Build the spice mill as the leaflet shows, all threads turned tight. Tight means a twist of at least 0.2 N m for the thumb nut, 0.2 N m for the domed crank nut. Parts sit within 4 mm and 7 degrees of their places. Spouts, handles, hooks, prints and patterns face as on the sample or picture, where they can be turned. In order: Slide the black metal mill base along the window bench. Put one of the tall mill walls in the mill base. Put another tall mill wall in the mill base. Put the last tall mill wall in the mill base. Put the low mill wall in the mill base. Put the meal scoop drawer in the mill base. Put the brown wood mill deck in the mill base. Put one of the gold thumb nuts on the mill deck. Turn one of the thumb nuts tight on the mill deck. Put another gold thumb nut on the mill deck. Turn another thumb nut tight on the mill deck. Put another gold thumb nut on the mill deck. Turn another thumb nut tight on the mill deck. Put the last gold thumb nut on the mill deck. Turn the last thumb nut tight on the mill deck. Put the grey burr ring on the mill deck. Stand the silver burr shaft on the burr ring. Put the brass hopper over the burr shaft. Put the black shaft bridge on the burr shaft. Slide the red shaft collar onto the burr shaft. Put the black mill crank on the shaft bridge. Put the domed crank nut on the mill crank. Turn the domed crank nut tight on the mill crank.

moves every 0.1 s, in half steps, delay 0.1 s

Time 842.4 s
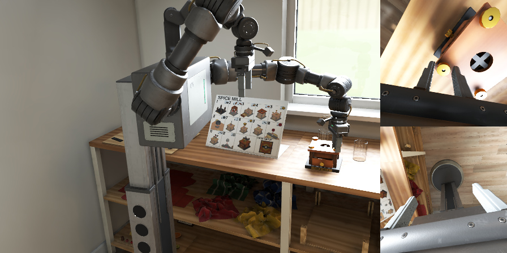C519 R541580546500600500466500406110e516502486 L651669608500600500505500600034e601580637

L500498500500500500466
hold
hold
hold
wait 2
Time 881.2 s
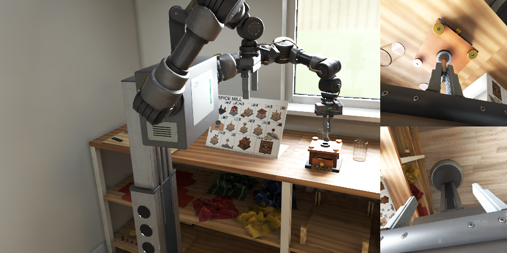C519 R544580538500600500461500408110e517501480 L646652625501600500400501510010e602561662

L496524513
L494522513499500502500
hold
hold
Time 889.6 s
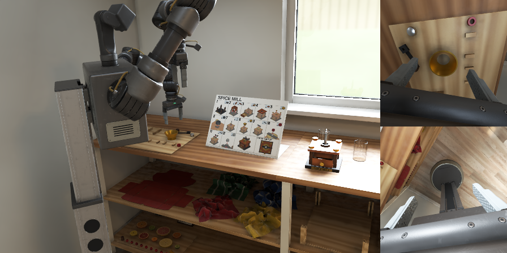C519 R482580598500600500534500406110e502501536 L461667736500600500425500434098e407570737

L477522522502498499500e472524502
L491508508
hold
L502498499500500500500
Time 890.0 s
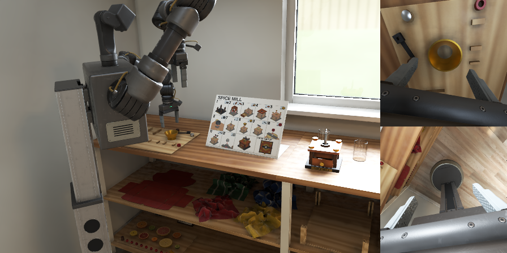C519 R482580598500600500534500406110e502501536 L457670739501600501425501433098e403573738

hold
hold
L501522496
L504544493
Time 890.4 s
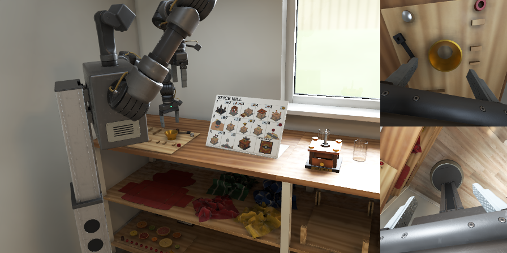C519 R482580598500600500534500406110e502501536 L458671739501600500426501433098e404573738

L504560493
L504558495e519534499
L501548498
L498536499
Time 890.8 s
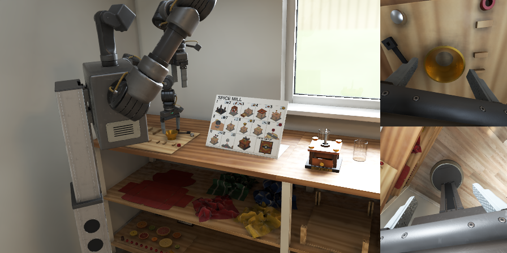C519 R482580598500600500534500406110e501501536 L458682738500600500425500433098e408579737

L498520501
hold
L501500498
hold
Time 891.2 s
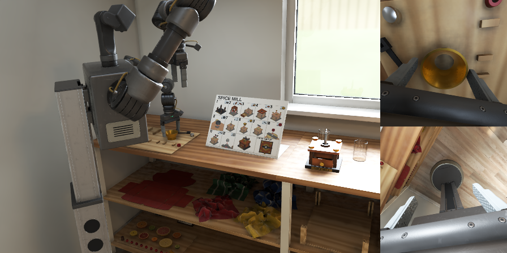C519 R482580598500600500534500406110e501501536 L458685738501600500425501433098e408580737

hold
hold
L500498500500500500460
L500498500500500500460
L500500500500500500460
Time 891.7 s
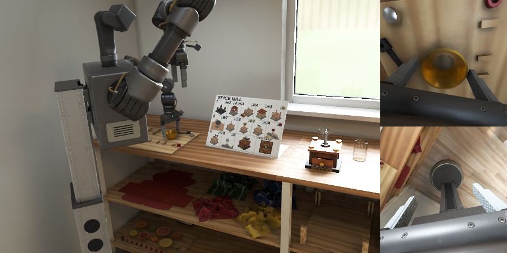C519 R482580598500600500534500406110e501501536 L458685738501600500425501433085e408580737

L500500500500500500460
L500500500500500500490
L500500500500500500490
L500500500500500500490
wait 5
L501466498
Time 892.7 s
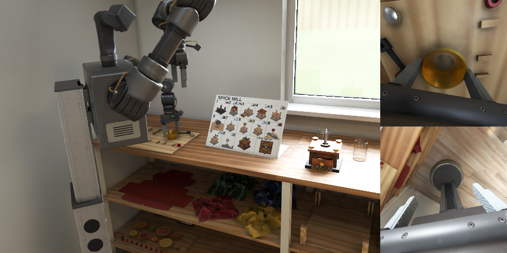C519 R481580598500600500534500406110e501501536 L458685738501600501425501433083e408580737

L506432495
L525400478500498500500
L544390457499496502500
L562388439499494502500
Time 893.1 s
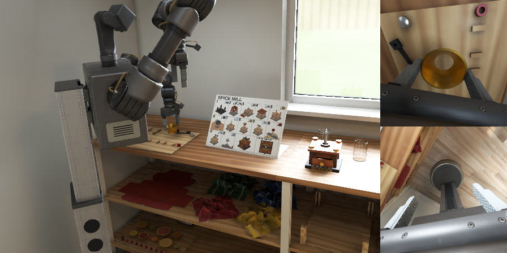C519 R481580598500600500534500406110e501501536 L462669734501600500426501432083e407574738

L571390429499492502500e559440492
L570394425499492502500e567424486
L564394423500492500500e569408477
L557396421500494500500e567406470
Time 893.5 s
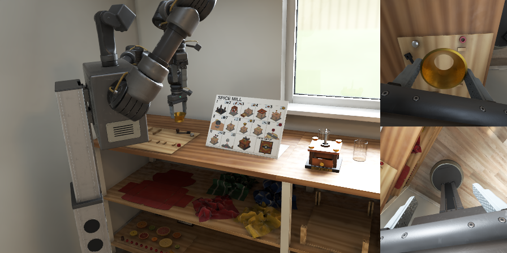C519 R482580598500600500534500406110e502501536 L475648720501600500430501429083e419560735

L549400425500494500500e558414467
L538420436499494502500e544428469
L528442454e533442472
L516470475e517466484
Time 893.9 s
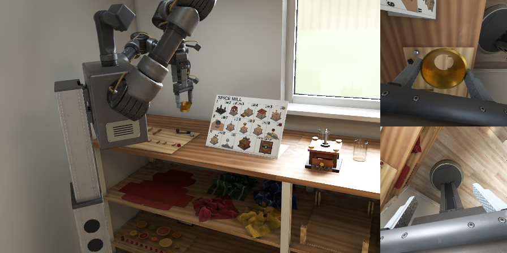C519 R482580597500600500534500406110e502501537 L483632707500600501433500426083e429545728

L507488492e506486493
hold
hold
hold
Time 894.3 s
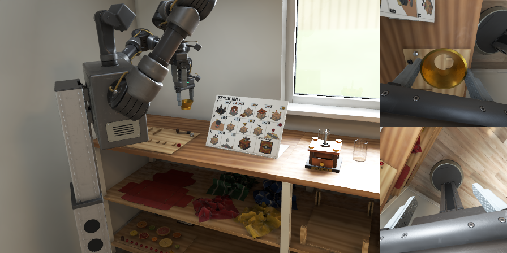C519 R481580598500600500534500406110e502501537 L484630706500600500433500426083e429544727

B502500497
B508500488
B517500476
L509500498500500500500 B525499467
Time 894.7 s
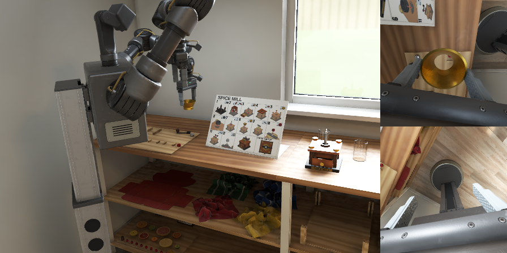C519 R484579595500600500529500404110e503501533 L492630703501600500429500430083e440544727

B533499460
B539499453
B544499445
R499498498 L499498498 B547498435
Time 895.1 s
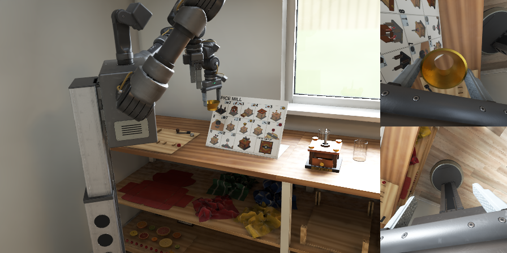C519 R504580585500600500512500401110e510501521 L530630691500600500418500442083e481544723

R502500494 B548498431
B550498428
L502498494 B548498431
B545499433
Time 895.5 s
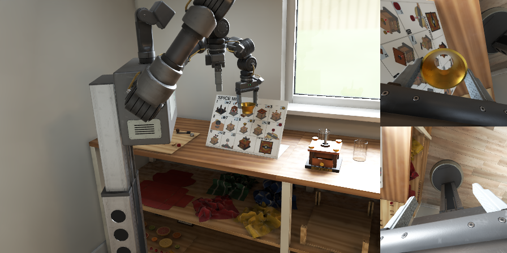C519 R524580568500600500491500400110e516501504 L572630665500600500408500461083e532544708

B542499437
B535499445
B529500453
B522500466
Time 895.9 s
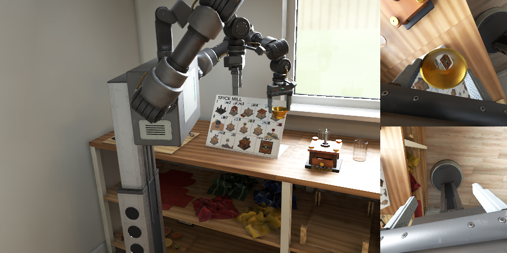C519 R537580552499600500474500403110e518501491 L601631640500600500403500477083e568544689

L495496503 B513501478
R494498507 L494496507
hold
L492496506
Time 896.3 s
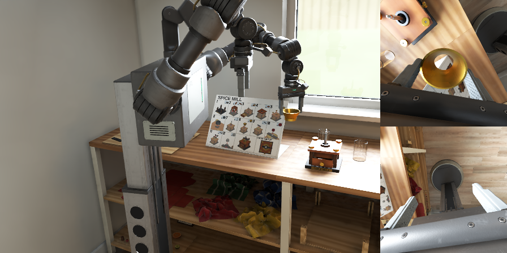C519 R539580549500600500471500404110e518501488 L606630635500600500402500481083e574544685

hold
hold
hold
hold
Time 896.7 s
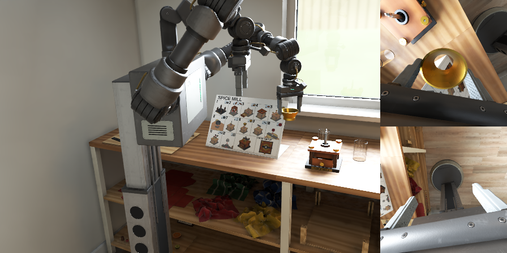C519 R539580549500600500471500404110e518501488 L606630634500600500402500481083e575544685

hold
hold
hold
hold
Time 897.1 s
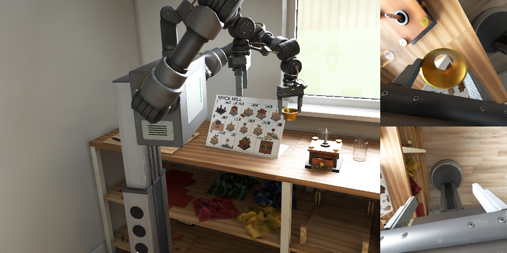C519 R538580549500600500471500404110e518501488 L605630635500600500402500481083e575544684

L533504493500498500500 B500500500
L570512487502494501500
L606518479502492501500
L627522473500490500500
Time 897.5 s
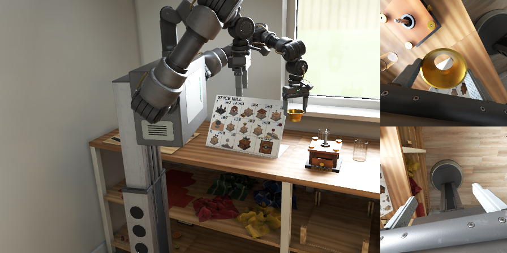C519 R538580549500600500470500404110e518501488 L616632633499600500402500478083e580545677

L637522467500490500500
L632524468501490498500
L604522472
L573520480501496496500
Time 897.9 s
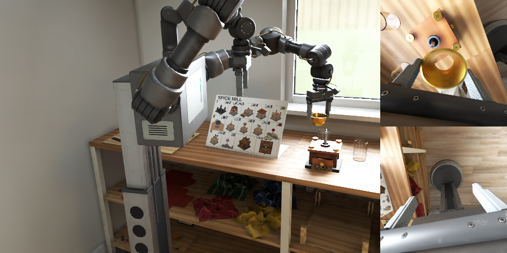C519 R539580549500600500470500404110e518501488 L641637627499600501404499472083e590551656

L539512488
L514504496499498498500
hold
hold
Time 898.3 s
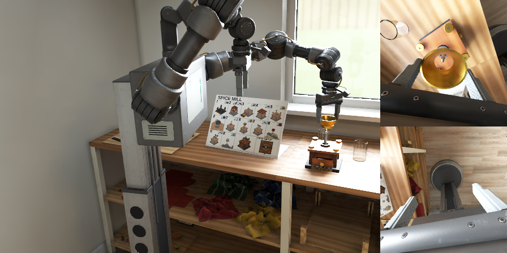C519 R538580549500600500471500404110e518501488 L646639625500600500404500471083e591553650

hold
L499502504
L500506508
L499510510
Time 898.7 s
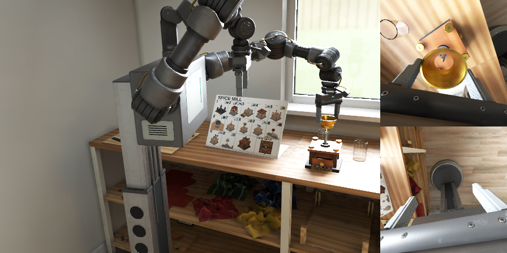C519 R539580549500600500471500404110e518501488 L646639626500600500404500471083e591553651

L500514508
L499524504
L500534500
L499540498
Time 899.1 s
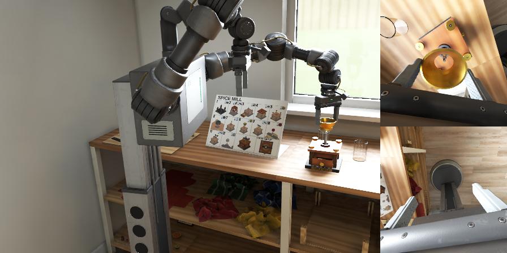C519 R538580549500600500471500404110e518501488 L646644627500600500404500471083e592556652

L498540499
L500536500
L500532500
L500530500
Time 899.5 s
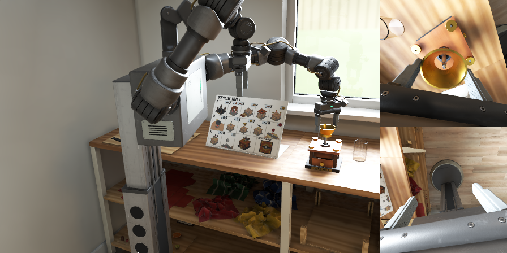C519 R539580549500600500470500404110e518501488 L646652627500600500404500471083e593561651

L498528499
L498526499
L500522500
L500518500
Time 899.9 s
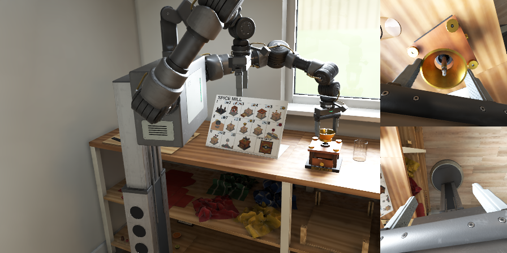C519 R539580549500600500470500404110e518501488 L646657627500600500404500471083e593564651

L500512500
hold
hold
hold
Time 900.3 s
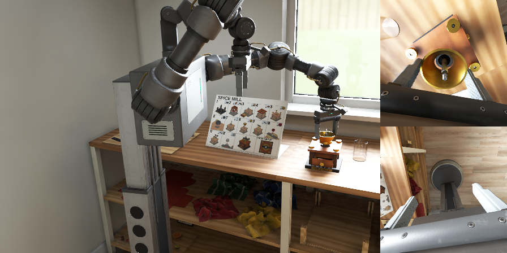C519 R538580549500600500471500404110e518501488 L646659627500600500404500471083e593565651

L498500499
L498504499
L499508498
L499508498
L498508499
L500508500
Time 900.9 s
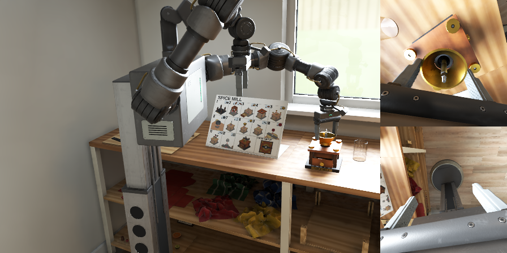C519 R539580549500600500471500404110e518501488 L646660626500600500404500471083e593567651

L500508500
L500508500
L500508500
hold
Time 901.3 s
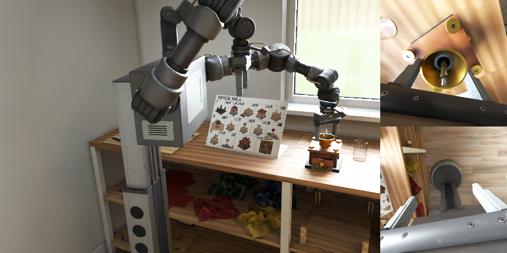C519 R539580549500600500471500404110e518501488 L646662626500600500404500471083e594568650

hold
hold
L498500499500500500515
hold
hold
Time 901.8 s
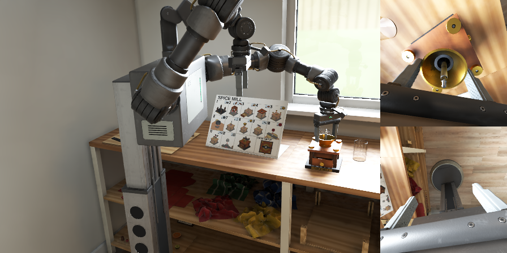C519 R538580549500600500471500404110e518501488 L646663626501600500404501471095e594568651

L500500500
hold
hold
L500470500
L498438499
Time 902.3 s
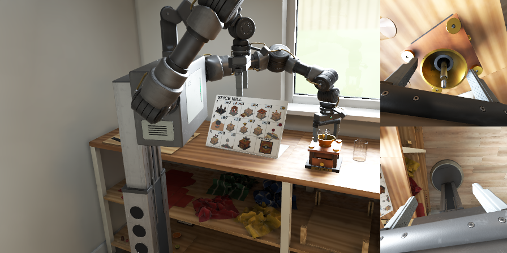C519 R539580549500600500470500404110e518501488 L646660626500600500404500471098e594567651

L493402502500494500500
L481388507501484502500
L459386517499462502500
L436396525500442500500e463434575
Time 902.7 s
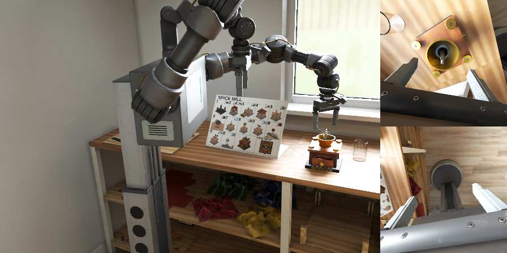C519 R538580549500600500470500404110e518501488 L642641628500600500408500460098e590555656

L424404532500430500500e453430582
L425412530500430500500e449424566
L437430523499442502500e455434547
L452450513501458502500
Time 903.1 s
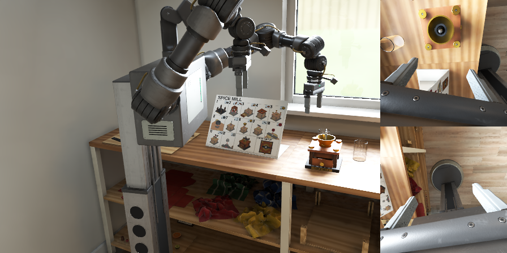C519 R538580549500600500470500404110e518501488 L629624634501600500434500425098e581541670

L476474505501476502500
L491492502
L499500502
hold
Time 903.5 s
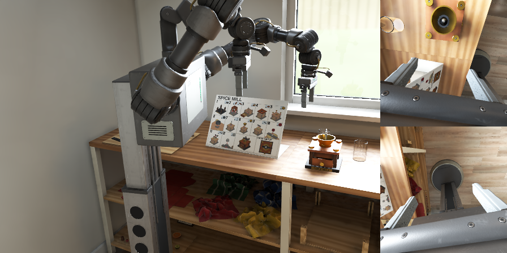C519 R539580549500600500470500404110e518501488 L626621634500600500443500418098e579539672

hold
B499500502
B497500508
B494500518
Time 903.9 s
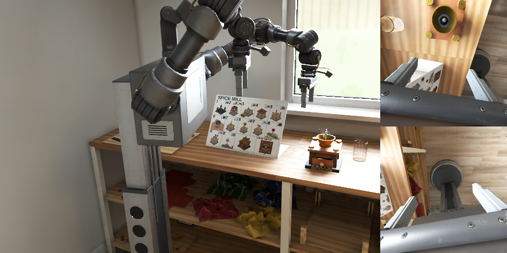C519 R538580549500600500471500404110e518501489 L625621636500600501443500418098e578539673

B490500528
L496500507 B486500537
B483499545
R495498503 B480499554
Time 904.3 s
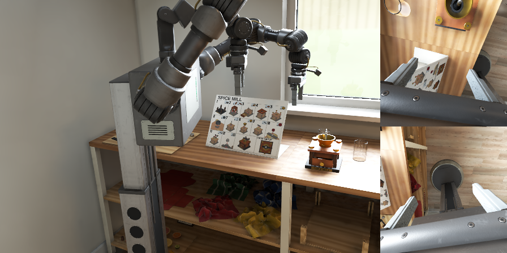C519 R536580559500600500481500402110e521501496 L612621654499600501452500412098e562539686

L498498501 B478499559
R500500500 B475498566
B473498572
L495498503 B472498574
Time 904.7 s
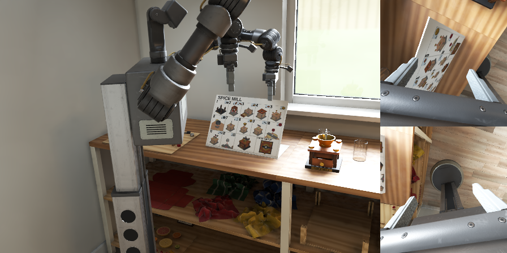C519 R528580575500600500500500400110e526501511 L585621683499600500470500405098e529539705

B470498579
B469498582
B468497584
R496498499 B469497582
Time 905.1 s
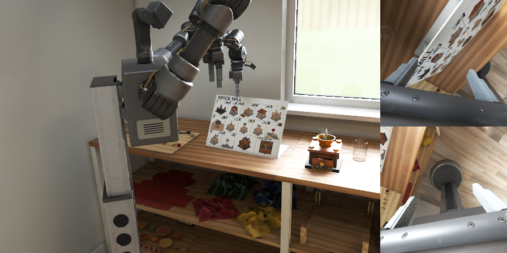C519 R513580593500600500524500403110e527501530 L543621711499600500493500400098e483539719

B469497580
R501500498 B470498578
B471498575
B473498572
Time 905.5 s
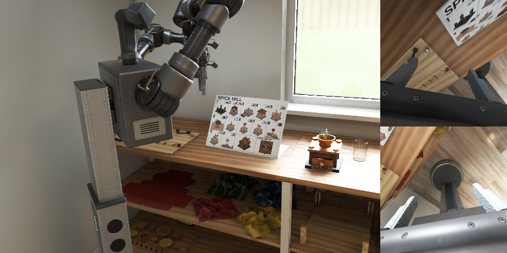C519 R495580606500600500546500411110e524501548 L496621728500600500517500401098e437539722

B474498569
L501500498 B477498562
B479498555
B482499546
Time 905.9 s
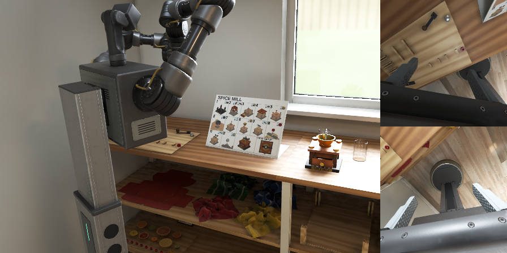C519 R479580614500600500563500422110e518501562 L456621733500600500536500407098e400539716

R505500497 B485499538
L507500498 B488499531
B492499522
L504500501 B495499513
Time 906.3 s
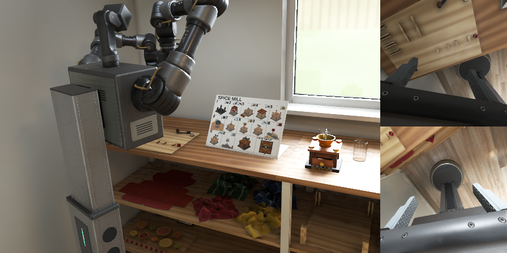C519 R470580615500600500570500428110e514501568 L436621733500600500544500410098e382539711

R504502499 L506500502
hold
R504500499 L504500499
hold
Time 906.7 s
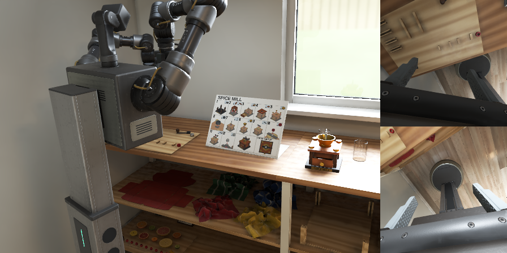C519 R470580616500600500570500429110e514501568 L436621733499600500545500411098e381539710

hold
hold
hold
hold
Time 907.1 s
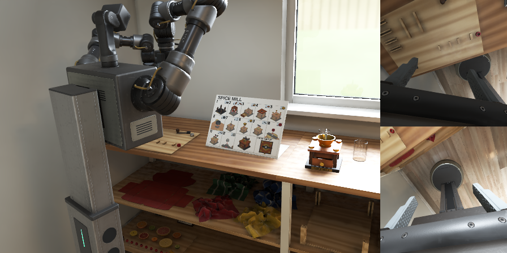C519 R470580616500600500570500429110e514501569 L436621733500600500545500411098e381539710

hold
L481518509500482500460 B500500500
L459540519500462500460
L433564528500442500460
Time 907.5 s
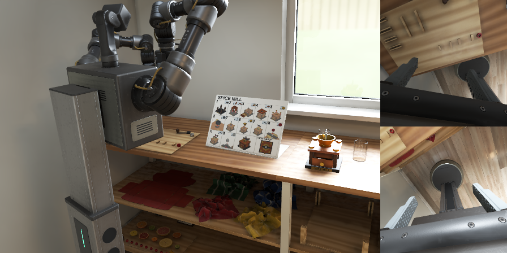C519 R471580615500600500570500429110e514501569 L433624734499600500555500416096e378541711

L421576535500428500460
L413584535500422500460
L411584532502418501468
L411584526502418501500
